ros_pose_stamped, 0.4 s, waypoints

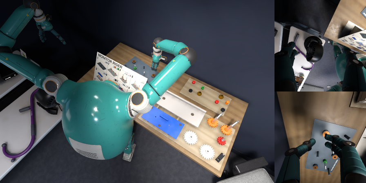R 501 -243 938, 0 0 -100, -97 23 0, 24, tips 0 -21 145, 12 20 146, -12 20 146. L 332 410 1217, -1 -1 -100, 0 -100 1, 126, tips 0 75 145, 12 -74 147, -12 -74 147. Base. Camera -321 -329 1876, 51 16 -84, 24 -97 -3
right_pose: {position: {x: 0.5006, y: -0.2434, z: 0.9381}, orientation: {x: 0.621, y: -0.784, z: -0.001, w: 0.001}}
right_gripper: {position: 0.0240}
right_thumb: {thumb_x: 0.0000, thumb_y: -0.0213, thumb_z: 0.1454}
right_index: {index_x: 0.0115, index_y: 0.0196, index_z: 0.1462}
right_middle: {middle_x: -0.0115, middle_y: 0.0200, middle_z: 0.1464}
left_pose: {position: {x: 0.3319, y: 0.4098, z: 1.2165}, orientation: {x: 1.000, y: 0.000, z: -0.003, w: 0.004}}
left_gripper: {position: 0.1261}
left_thumb: {thumb_x: 0.0000, thumb_y: 0.0751, thumb_z: 0.1454}
left_index: {index_x: 0.0115, index_y: -0.0740, index_z: 0.1466}
left_middle: {middle_x: -0.0115, middle_y: -0.0740, middle_z: 0.1466}
base: {forward: 0.0000, left: 0.0000, turn_left: 0.000}

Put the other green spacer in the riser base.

right_pose: {position: {x: 0.4796, y: -0.3886, z: 0.9380}, orientation: {x: 0.442, y: -0.897, z: 0.000, w: 0.001}}
right_gripper: {position: 0.0241}
right_thumb: {thumb_x: 0.0000, thumb_y: -0.0206, thumb_z: 0.1453}
right_index: {index_x: 0.0115, index_y: 0.0189, index_z: 0.1461}
right_middle: {middle_x: -0.0115, middle_y: 0.0194, middle_z: 0.1463}
left_pose: {position: {x: 0.3320, y: 0.4097, z: 1.2158}, orientation: {x: 1.000, y: 0.000, z: -0.004, w: 0.003}}
base: {forward: -0.0002, left: -0.0002, turn_left: 0.000}
